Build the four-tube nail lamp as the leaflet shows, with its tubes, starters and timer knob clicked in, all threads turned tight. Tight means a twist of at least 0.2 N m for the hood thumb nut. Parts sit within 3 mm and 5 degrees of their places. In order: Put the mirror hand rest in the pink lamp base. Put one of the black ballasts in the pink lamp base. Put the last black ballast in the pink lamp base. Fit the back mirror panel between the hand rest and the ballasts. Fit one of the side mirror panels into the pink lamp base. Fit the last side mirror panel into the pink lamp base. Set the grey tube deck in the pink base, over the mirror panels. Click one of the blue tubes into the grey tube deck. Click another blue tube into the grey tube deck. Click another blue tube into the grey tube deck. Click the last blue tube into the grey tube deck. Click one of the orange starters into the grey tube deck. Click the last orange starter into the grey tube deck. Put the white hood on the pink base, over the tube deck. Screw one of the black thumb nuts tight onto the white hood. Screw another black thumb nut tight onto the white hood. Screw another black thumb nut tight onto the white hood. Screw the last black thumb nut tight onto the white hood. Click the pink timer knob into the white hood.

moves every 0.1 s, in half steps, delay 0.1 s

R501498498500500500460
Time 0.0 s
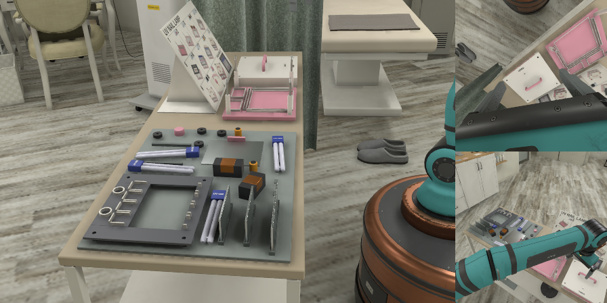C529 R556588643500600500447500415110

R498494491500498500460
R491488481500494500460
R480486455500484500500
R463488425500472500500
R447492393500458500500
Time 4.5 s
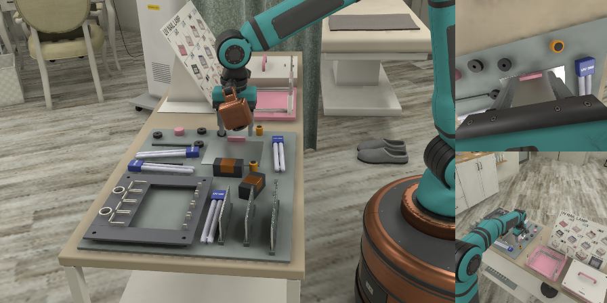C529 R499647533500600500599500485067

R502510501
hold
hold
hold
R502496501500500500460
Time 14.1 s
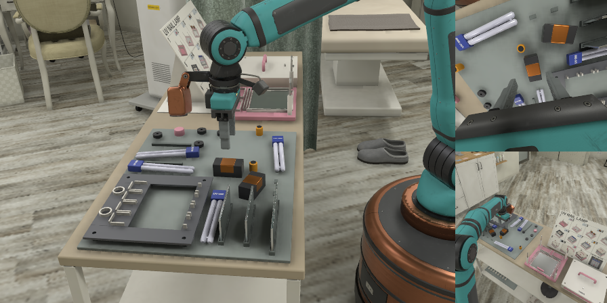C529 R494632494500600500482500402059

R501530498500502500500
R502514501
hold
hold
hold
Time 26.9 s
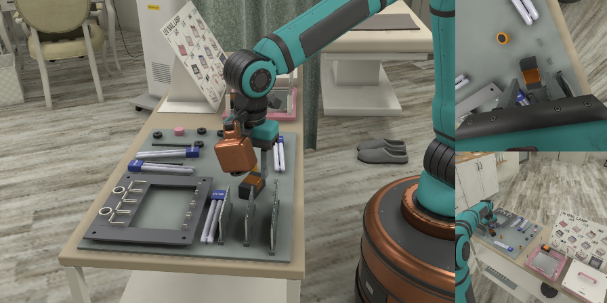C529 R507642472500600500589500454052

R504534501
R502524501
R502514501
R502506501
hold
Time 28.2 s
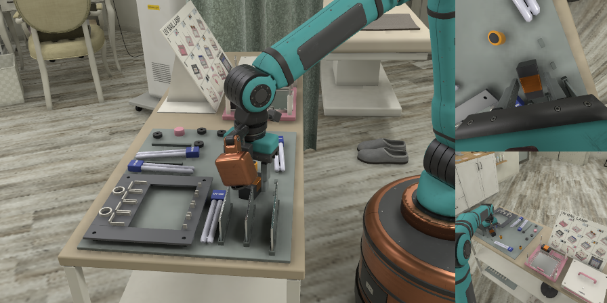C529 R507648472500600500589500454042

R502498501500500500464
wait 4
R504484501
R503468503
R502434513
R500408529
R500386558500498500500
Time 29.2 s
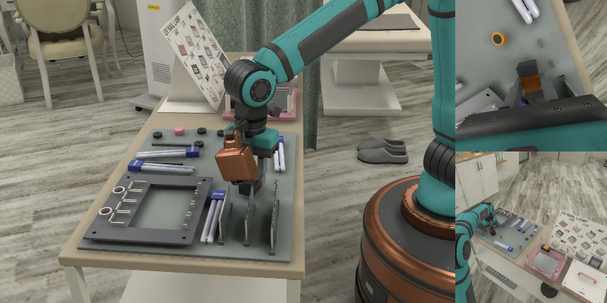C529 R507644473500600500589500454036

R500384587502494501500
R498394614501492502500
R498412630503492503500
R498430645503490503500
R498446651503490503500
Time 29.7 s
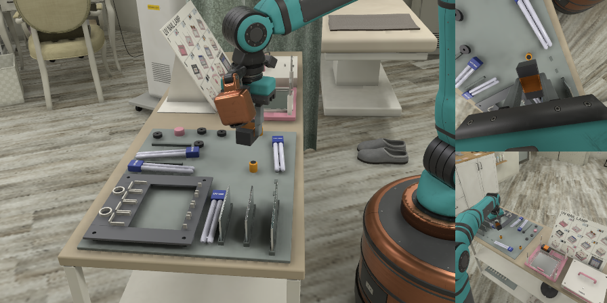C529 R507621492499600501591501458036

R496462657506488502500
R496474659505488504500
R496484659505488504500
R498490660505488504500
R497494662505488504500
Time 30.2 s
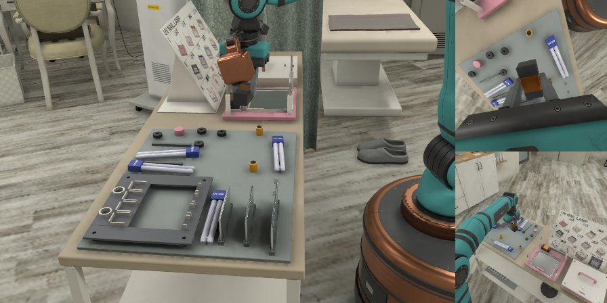C529 R505613527497600502594504466036

R495496661505488504500
R497496662505488504500
R497498662505488504500
R497502662505488504500
R495508661505490504500
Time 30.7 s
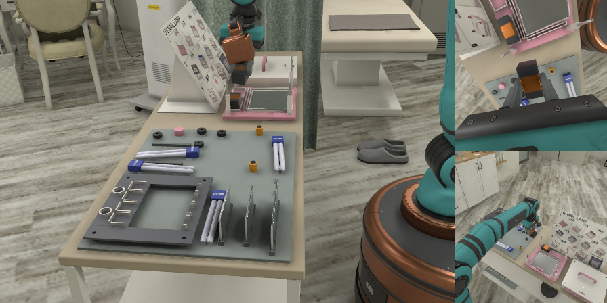C529 R504613563494600505597507476036

R496522659503490503500
R495536655503490503500
R496554643503490503500
R497568626503492503500
R500578600504494501500
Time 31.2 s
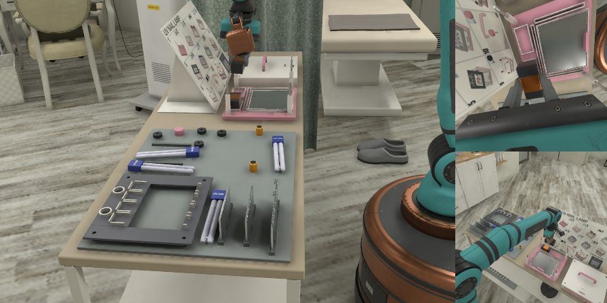C529 R503619597491599505598509484036

R499582575
R501574546
R501562525
R503546511
R501528502
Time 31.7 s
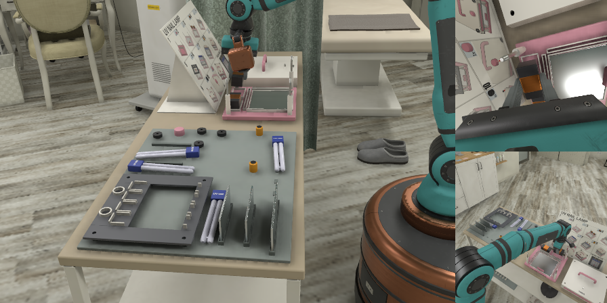C529 R502637613491599507599510487036

hold
R502502499
R502498501
hold
hold
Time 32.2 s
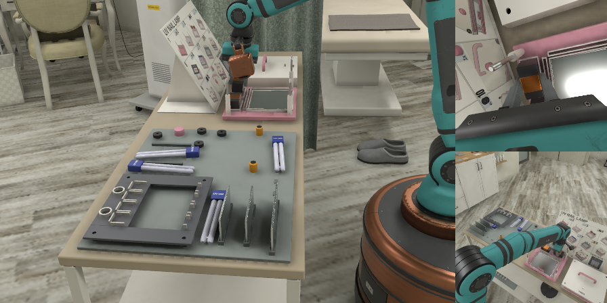C529 R502641614491599507599510487036

hold
hold
R502498499
R501502498502500501500
R501506498
R501508498
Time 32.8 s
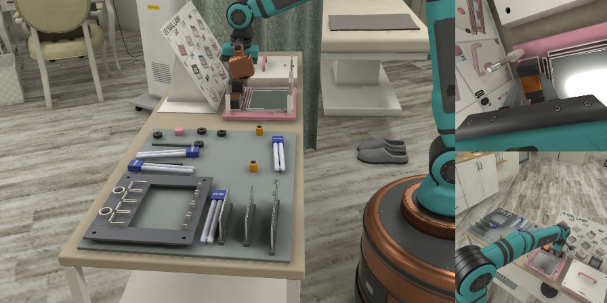C529 R502642614491599507599510487036

R502506499
R505502497
R505500497
R504502499499500498500
R502504501495500494500
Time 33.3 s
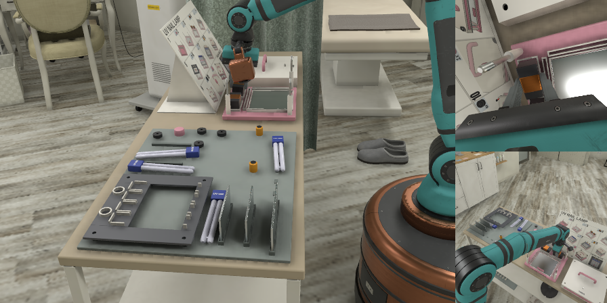C529 R502644613491599508599510487036

R499506502493500490500
R499506502491500487500
R499504502491500489500
R500502500494500492500
hold
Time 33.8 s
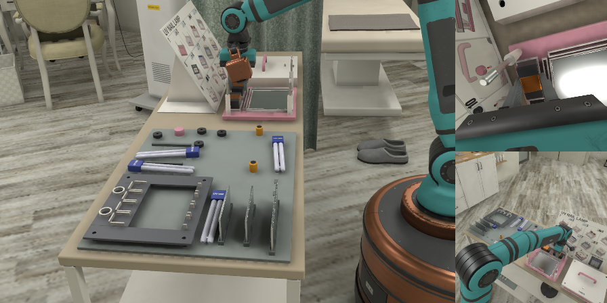C529 R502646613499600502599502486036

R500498500
R502498501500500500500
hold
hold
R502498501500500500510
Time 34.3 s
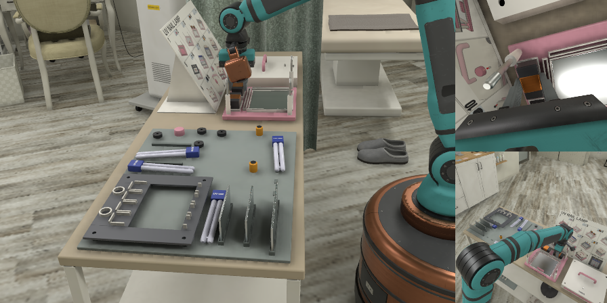C529 R502646614500600500599500486036

R502498501500500500509
hold
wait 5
R501498498
hold
hold
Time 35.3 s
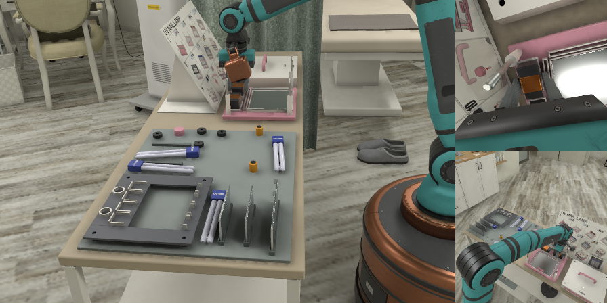C529 R502646613500600500599500486045

hold
R502484501
R502468499
R504436493
R506410481
R506392450
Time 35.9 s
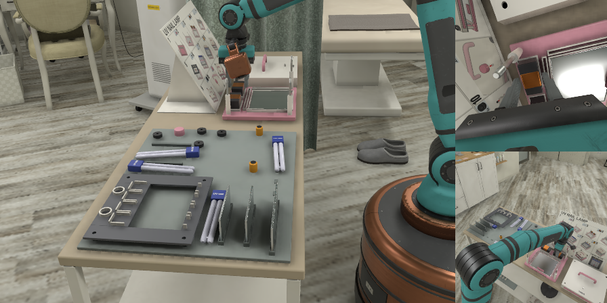C529 R502641613500600500599500486045

R508392415
R511406382
R514426365
R515450353
R515468348
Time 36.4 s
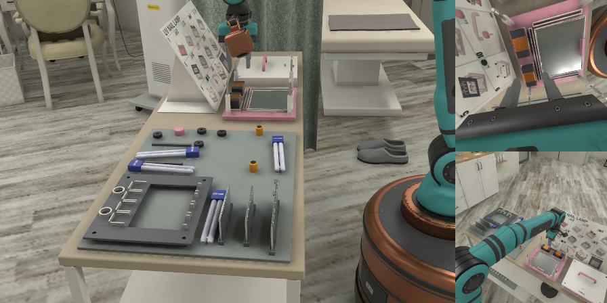C529 R504620594500600501599500486045

R516484344
R516492342
R516498342
R516498342
R516500342
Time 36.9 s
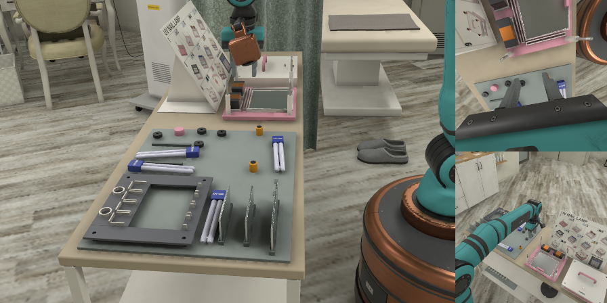C529 R507615559500600501599500486045

R516500342
R516500342
R516500342
R517498340
R516500342
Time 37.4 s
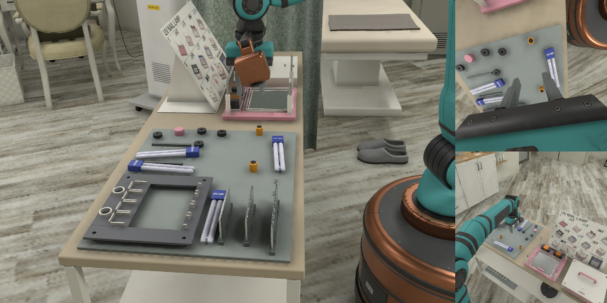C529 R510616523500600502599500486045

R514500342
R514500342
R515500340
R517500340
R516500342498502499500
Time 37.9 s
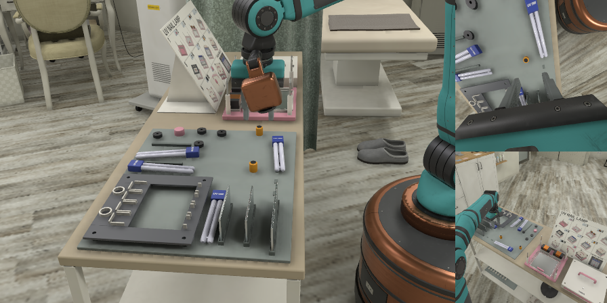C529 R513616488500600502599500486045

R516502344
R514512350
R514526358
R511542381
R511554405
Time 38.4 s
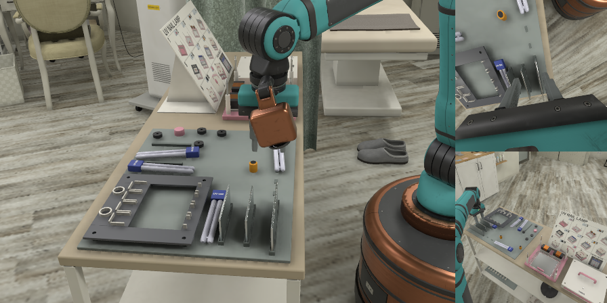C529 R516617454500600501599500485045

R507558440
R504558464
R502544486498500501500
R502530494
R502514499
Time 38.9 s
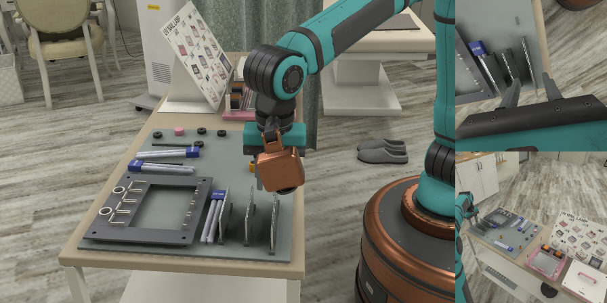C529 R517630440500600501599500485045

hold
hold
hold
R502504501500500500485
R504512501
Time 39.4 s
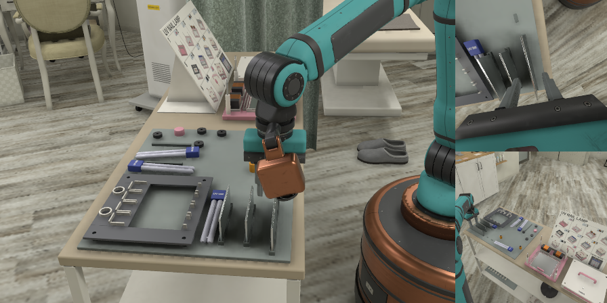C529 R517632439500600500599500485045

R504526501
R504536501
R502538501
R502534501
R502522501
